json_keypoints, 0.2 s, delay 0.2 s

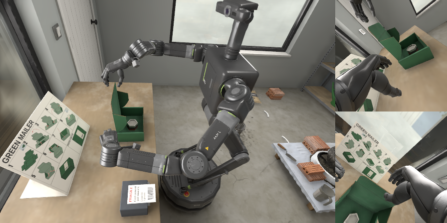R 562 -14 1121, 17 2 -99, 98 10 17, 37, tips 15 21 124, 21 72 125, 4 73 126, -12 73 122, -28 75 109. L 551 210 921, 8 -34 -94, -21 91 -35, 84, tips 15 3 125, 21 -96 126, 4 -96 126, -12 -97 121, -28 -96 107. Base. Camera 405 765 1624, -13 -74 -66, -99 10 9
{"right": {"points": [541.3, -16.3, 1238.8, 533.9, -17.0, 1115.7, 589.8, -11.3, 1125.5], "thumb": [15.3, 20.6, 124.4], "index": [21.3, 72.3, 124.9], "middle": [3.9, 73.0, 125.7], "ring": [-12.4, 73.2, 121.7], "little": [-27.6, 75.1, 109.3]}, "left": {"points": [540.9, 250.6, 1033.5, 539.7, 257.5, 903.0, 561.5, 162.8, 938.8], "thumb": [15.0, 2.8, 124.7], "index": [20.8, -96.0, 125.6], "middle": [3.9, -95.6, 125.6], "ring": [-12.1, -96.7, 121.4], "little": [-27.7, -96.1, 106.5]}, "base": [0.0, 0.0, 0.000]}

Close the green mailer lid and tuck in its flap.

{"right": {"points": [541.2, -16.1, 1186.9, 541.0, -16.1, 1065.1, 582.6, -11.8, 1072.4], "thumb": [15.4, 27.9, 124.4], "index": [21.3, 63.5, 125.8], "middle": [3.9, 62.7, 125.7], "ring": [-12.4, 64.6, 121.7], "little": [-27.7, 66.5, 109.4]}, "left": {"points": [540.8, 250.6, 1033.5, 540.8, 252.3, 905.0, 560.3, 168.1, 936.9], "thumb": [15.2, -3.2, 124.8], "index": [20.7, -88.9, 125.6], "middle": [3.9, -87.8, 125.6], "ring": [-12.1, -88.0, 121.4], "little": [-27.4, -86.6, 109.4]}, "base": [0.0, -0.2, 0.000]}
